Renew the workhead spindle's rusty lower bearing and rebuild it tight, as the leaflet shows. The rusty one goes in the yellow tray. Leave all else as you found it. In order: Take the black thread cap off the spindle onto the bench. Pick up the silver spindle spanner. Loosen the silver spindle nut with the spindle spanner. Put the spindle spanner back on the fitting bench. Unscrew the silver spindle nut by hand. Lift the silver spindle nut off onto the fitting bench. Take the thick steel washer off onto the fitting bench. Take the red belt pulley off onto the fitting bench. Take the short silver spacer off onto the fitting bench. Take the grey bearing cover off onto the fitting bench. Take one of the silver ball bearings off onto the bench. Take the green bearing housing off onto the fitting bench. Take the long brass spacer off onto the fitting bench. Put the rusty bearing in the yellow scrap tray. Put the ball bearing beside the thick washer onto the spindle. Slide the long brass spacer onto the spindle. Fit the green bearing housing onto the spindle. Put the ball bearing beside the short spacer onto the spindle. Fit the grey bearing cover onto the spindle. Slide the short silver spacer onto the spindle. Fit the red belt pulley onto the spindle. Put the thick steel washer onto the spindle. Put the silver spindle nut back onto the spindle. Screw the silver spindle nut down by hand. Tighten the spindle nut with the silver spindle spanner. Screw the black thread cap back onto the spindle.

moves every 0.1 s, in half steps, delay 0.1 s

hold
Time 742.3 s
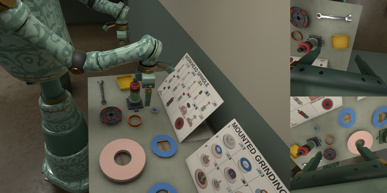C541 R508633408501600500513500401110e440602416 L474636504500600499487501599110e425587559

R500498500e500504488
Re500510472
Re500512463
hold
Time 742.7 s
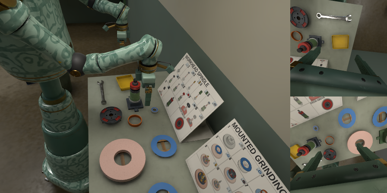C541 R508633408501600500513500401110e440604411 L474636504500600499487501599110e425587559

hold
R498500501 L498498501
hold
hold
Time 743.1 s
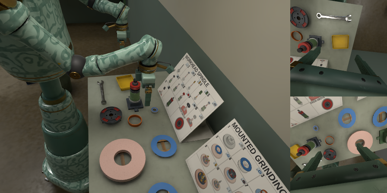C541 R508633408501600500513500401110e440604411 L474636504500600499487501599110e425587559

hold
B500499496
B501495485
B503490471
B504485458
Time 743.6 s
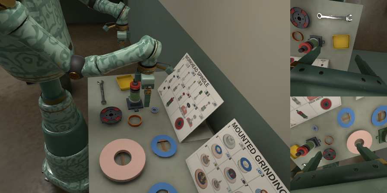C541 R507633403501600500510500400110e439604406 L475636500500600499490501599110e431587555

B504481447
B504478438
B504476432
B505475429
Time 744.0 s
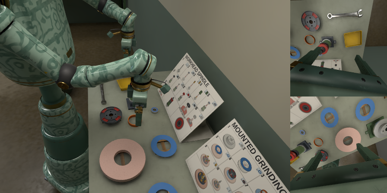C541 R498633369500600500490500401110e432604387 L486636470500600499510501600110e452587535

B505475430
B504477434
B504480441
B504483451
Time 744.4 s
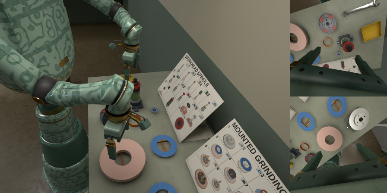C541 R483633340500600500472500404110e421604369 L491636442500600499528501596110e470587510

B503487463
B502492477
hold
hold
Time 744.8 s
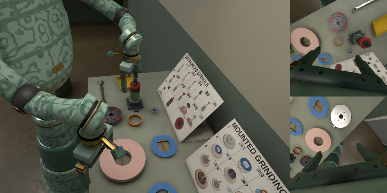C541 R474633327501600500463500407110e416604363 L490636427500600500537500593110e476587499

hold
hold
hold
hold
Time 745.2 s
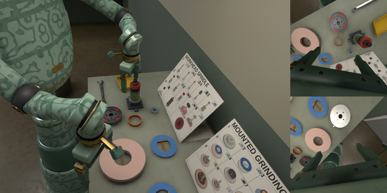C541 R474633327500600500463500407110e416604363 L491636428500600499537501593110e476587499

hold
hold
hold
hold
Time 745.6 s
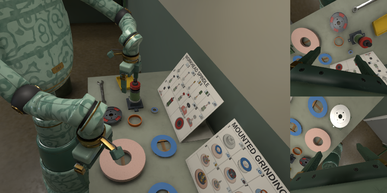C541 R474633327500600500463500407110e416604363 L491636428500600499537501593110e476587499

L501502522500538500460
L505506545502576499460
L504508555502592499460
L505508557501596502480e479500547
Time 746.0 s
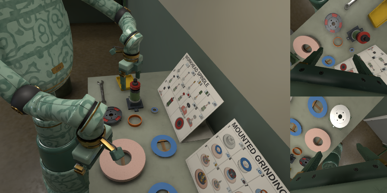C541 R474633327500600500463500407110e416604363 L491637434500600500568500573070e473586506

L505508557501598502500e476500546
L504508555501598502500e479494547
L507508556500598500500e479490547
L507508556500598500500e478488545
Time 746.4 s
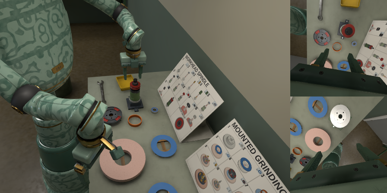C541 R474633327500600500463500407110e416604363 L493639446500600500600500507060e468585517

L505506557501598502500e478486543
L504506555501596502500
L505508548500586500500
L504506539500570500500
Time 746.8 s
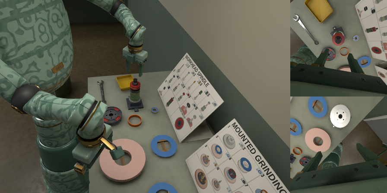C541 R474633327501600500463500407110e416604363 L494641459500600500578500438060e464582526

L501502522500540500500
hold
hold
L500500500
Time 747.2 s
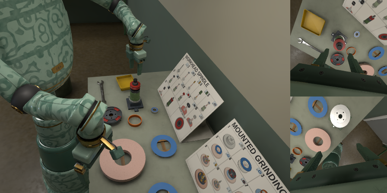C541 R474633327500600500463500407110e416604363 L495641463500600500560500420060e463580528

hold
hold
hold
L501524497500500500474
L501548497
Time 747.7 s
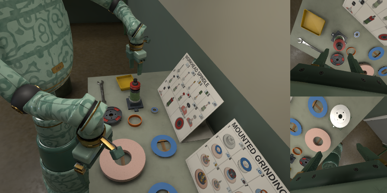C541 R474633327501600500463500407110e416604363 L495642463500600500561500421060e462581528

L500554496
L501548497
L499540498
L500530500
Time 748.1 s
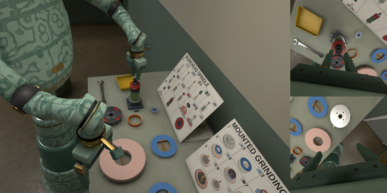C541 R474633327500600500463500407110e416604363 L495654462500600500561500421034e460587525

L499516498
L497504499
L498500501
hold
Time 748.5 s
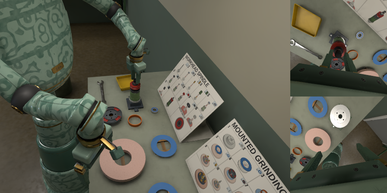C541 R474633327500600500463500407110e416604363 L495657462500600500561500421034e460588524

L500500500500500500466
hold
L500498500
hold
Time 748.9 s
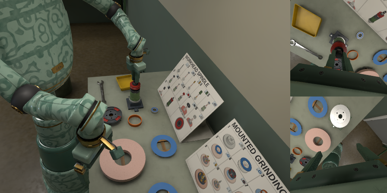C541 R474633327500600500463500407110e416604363 L495657462500600500561500421020e460588524

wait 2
L500492500500490500500
L500484500500478500500
L498482501500466500500
L500486500500460500500
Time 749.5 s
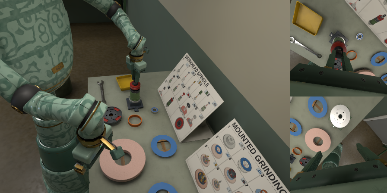C541 R474633327500600500463500407110e416604363 L495655462500600500570500428020e460587525

L500492500500474500500
hold
hold
L502474503e501494506
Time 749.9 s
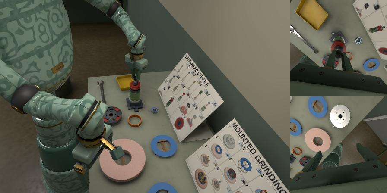C541 R474633327500600500463500407110e416604363 L495653462500600500580500440020e460586525

L508452514500504500500
L526460541500516500500
L543482566501528502500
L547520572501528502500
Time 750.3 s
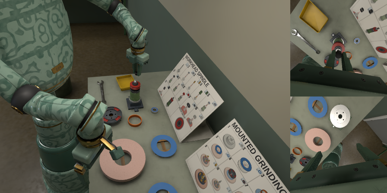C541 R474633327501600500463500407110e416604363 L500646469500600500574500433020e461580531

L542556564500524500500
L529584546499518498500
L517602525501510497500
L508610514501506497500
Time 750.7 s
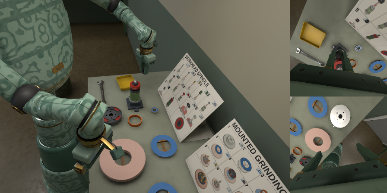C541 R474633327501600500463500407110e416604363 L508660481499600500563500422020e458585529

L505610509
L503612505501502497500
L499608503
L498590501
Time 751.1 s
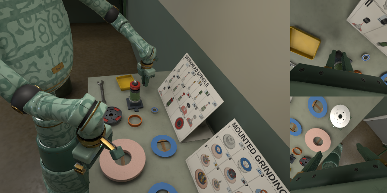C541 R474633327501600500463500407110e416604363 L509685483499600500561501420020e457596518

L499570498
L498548497
L498530497
L499514498
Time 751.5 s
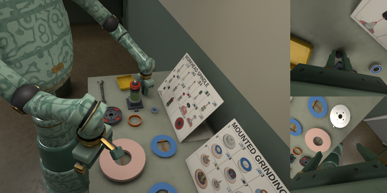C541 R474633327500600500463500407110e416604363 L509698483500600500561500420020e457600509

hold
L497502499
hold
L497502499500500500514
hold
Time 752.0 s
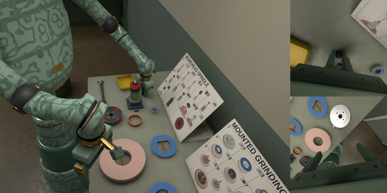C541 R474633327500600500463500407110e416604363 L509699483500600500560500420020e457601509

hold
hold
L500494500
L500470500
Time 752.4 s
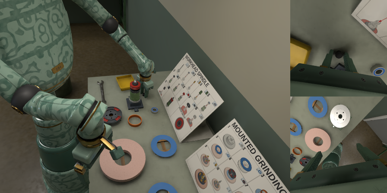C541 R474633327500600500463500407110e416604363 L509699483500600500560500420034e457600509

L495446503500502500530
L478428517498506501500
L455424533499512503500
L431446549499524503500
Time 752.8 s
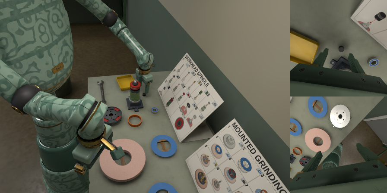C541 R474633327500600500463500407110e416604363 L504685486500600500557500418064e454593524

L413476553499538503500
L399492538499560503500
L391498519499582503500
L388500502499596503500
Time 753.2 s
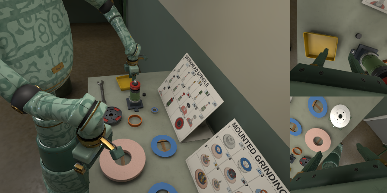C541 R474633327500600500463500407110e416604363 L483682495500600500515500401064e446583539

L388500491498602501500
L393500486498604501500
L398498483499604503500
L400498479499602503500e481502507
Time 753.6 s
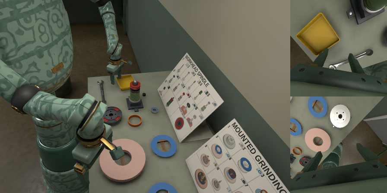C541 R474633327500600500463500407110e416604363 L459682492500600500439500420064e443578543

L406500481498596501500
L424500484500578500500
L447498489500554500500
L472500495499528503500
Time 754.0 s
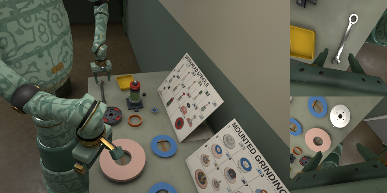C541 R474633327501600500463500407110e416604363 L443682488501600500405501469064e439580544

L492500498
L500500500500500500500
hold
hold
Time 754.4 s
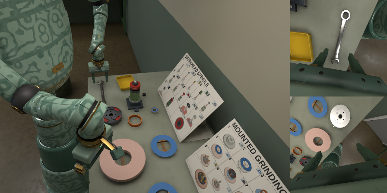C541 R474633327500600500463500407110e416604363 L442682488500600500404500473064e439580544

hold
L506522487500498500470
L511544475
L512550472500498500500
L510548478
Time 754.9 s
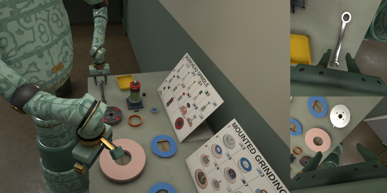C541 R474633327500600500463500407110e416604363 L443688485500600500404500472034e438587539

L505544488
L501540497
L500532500
L500520500
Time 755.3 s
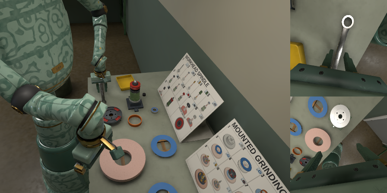C541 R474633327501600500463500407110e416604363 L444698482500600500404500471034e437593534

L500510500
hold
hold
hold
L498502501
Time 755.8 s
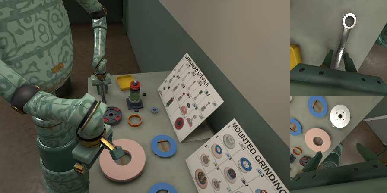C541 R474633327501600500463500407110e416604363 L444700482500600500404500471034e437594534

L498504501
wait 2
L498502501
L500500500501500502466
hold
L497498499
hold
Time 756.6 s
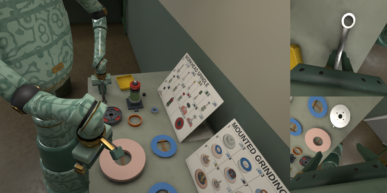C541 R474633327500600500463500407110e416604363 L445700482500600500404500471019e437594534

hold
hold
hold
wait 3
L500466500
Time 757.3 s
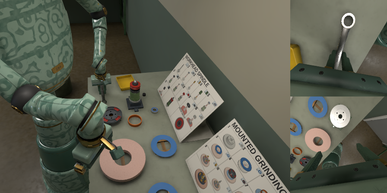C541 R474633327501600500463500407110e416604363 L444700482500600500404500471019e437594534

L500432500500498500500
L503408501500496500500
L507392500500494500500
L512386500500488500500
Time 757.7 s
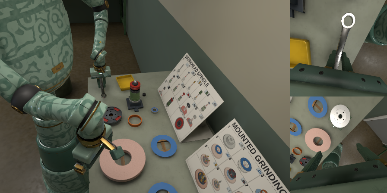C541 R474633327500600500463500407110e416604363 L445681482500600500405500469019e441583541

L518386499500480500500
L529388497502468499500
L540392498503454501500
L558404496501434502500
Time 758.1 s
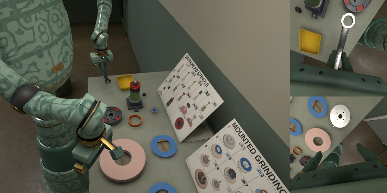C541 R474633327500600500463500407110e416604363 L451656482500600500416500446019e446569547

L574420496500416500500
L586446497502402499500
L591472498503394498500
L586490501501392497500e508516491
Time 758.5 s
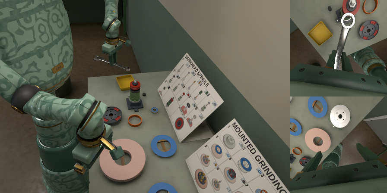C541 R474633327501600500463500407110e416604363 L469644481499600500473500404019e451563547

L577496509501392497500
L566498515502392499500
L559498519501392497500
L552500526501392497500
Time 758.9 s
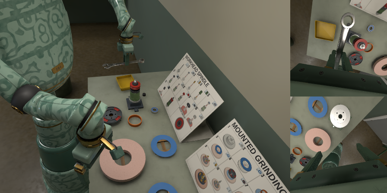C541 R474633327501600500463500407110e416604363 L484644484500600500554500416019e452565545

L548498528502390499500
L543498531502390499500
L539498531502392499500
L536498535502392499500
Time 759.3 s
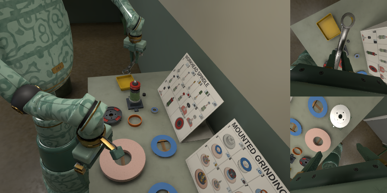C541 R474633327501600500463500407110e416604363 L495644491500600500599500485019e453564545

L532498535502394499500
L527498531501404497500
L522498526501422497500
L512498516500456500500
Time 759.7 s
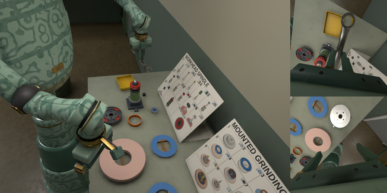C541 R474633327500600500463500407110e416604363 L501644498500600500584500555019e453562546

L503496505500486500500
hold
hold
hold
hold
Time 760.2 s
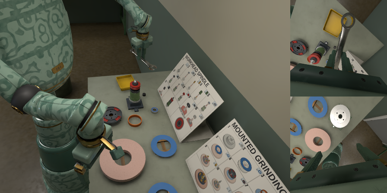C541 R474633327500600500463500407110e416604363 L501643498500600500580500560019e453562546

L496524500498538501500
L494548501498576501500
L496554500500590500500
L496552500500588500500
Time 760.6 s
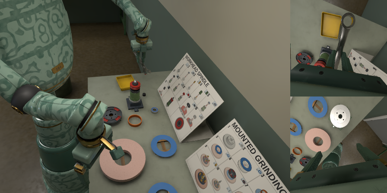C541 R474633327500600500463500407110e416604363 L501652499500600500598500518019e453567544

L495544491500566500500
L494530482500540500500
L495514480499520498500
L499504482499508498500
